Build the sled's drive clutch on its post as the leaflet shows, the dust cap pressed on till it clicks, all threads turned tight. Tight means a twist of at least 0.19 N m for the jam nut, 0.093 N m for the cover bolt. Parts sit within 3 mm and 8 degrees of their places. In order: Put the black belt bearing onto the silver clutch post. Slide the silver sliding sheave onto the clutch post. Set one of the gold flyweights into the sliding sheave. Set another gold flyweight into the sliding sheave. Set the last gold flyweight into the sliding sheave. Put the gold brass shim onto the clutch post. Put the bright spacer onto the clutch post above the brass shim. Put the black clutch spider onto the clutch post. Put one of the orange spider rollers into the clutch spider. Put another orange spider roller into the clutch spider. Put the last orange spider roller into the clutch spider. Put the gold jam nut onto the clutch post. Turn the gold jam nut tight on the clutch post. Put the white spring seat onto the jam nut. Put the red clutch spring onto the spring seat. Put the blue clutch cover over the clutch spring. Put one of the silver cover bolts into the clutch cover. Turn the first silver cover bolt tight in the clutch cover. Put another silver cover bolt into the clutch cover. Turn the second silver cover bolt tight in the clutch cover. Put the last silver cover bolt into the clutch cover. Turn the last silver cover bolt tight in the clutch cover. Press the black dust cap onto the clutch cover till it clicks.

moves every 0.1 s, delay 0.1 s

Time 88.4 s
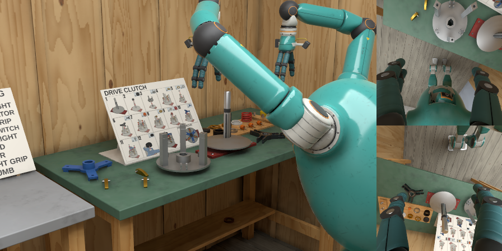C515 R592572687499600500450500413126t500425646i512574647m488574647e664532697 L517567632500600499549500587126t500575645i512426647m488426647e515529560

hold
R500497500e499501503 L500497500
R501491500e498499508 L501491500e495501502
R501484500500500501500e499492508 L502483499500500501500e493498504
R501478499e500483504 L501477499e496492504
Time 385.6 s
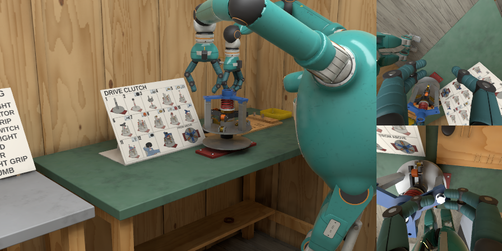C515 R545596731500600500565500576016t500483629i512517630m488516631e608513764 L514574633500600500400500508049t500534645i512467647m488467646e539508563

R500500500500491500500e500498499
R500499500500481500500
R501499499500470500500
R501499500500461500500
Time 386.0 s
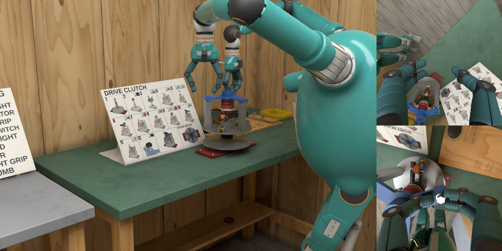C515 R545596731500600500542500591017t500483629i512517630m488516631e608514765 L514574633500600500400500508049t500534645i512467647m488467646e539508563

R501500500499453499500e501506504
R501500500499447499500
R501500500500444500500
R501500500499443500500e502507504
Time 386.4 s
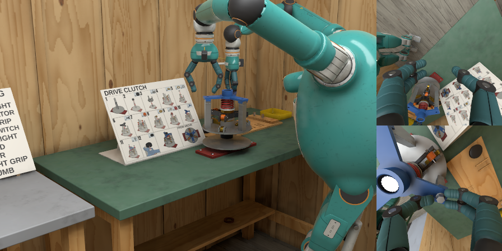C515 R546596731500600500467500594017t500483629i512517630m488516631e608517767 L514574633500600500400500508049t500534645i512467647m488467646e539508563

R501500501499443499500
R501500501499443500500
R501501501499443500500e501507504
R500500501500443500500
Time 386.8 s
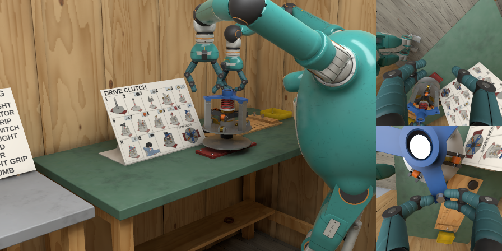C515 R546596732500600500407500536017t500483629i512517630m488516631e609520768 L514574633500600500400500508049t500534645i512467647m488467646e539508563

R500500501500444500500
R500500501499444500500e501506503
R500500501499443499500
R499500501500443499500
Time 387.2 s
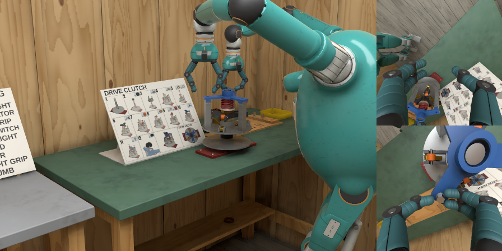C515 R546596732500600500412500453017t500483629i512517630m488516631e609523770 L514574633500600500400500508049t500534645i512467647m488467646e539508563

R499500501500443500500e500505502
R499500501499443500500
R499500500499443500500
R499500500500443500500e499505501
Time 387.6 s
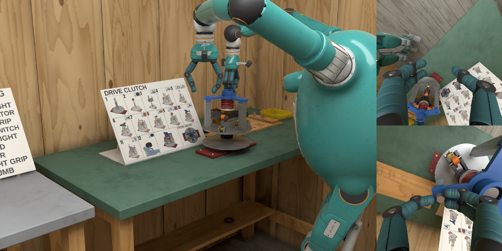C515 R546596732500600500479500402017t500483629i512517630m488516631e609527771 L514574633500600500400500508049t500534645i512467647m488467646e539508563

R498500500500443500500
R498500499500444499500
R499501500500444499500e498505500
R499500500499444500500
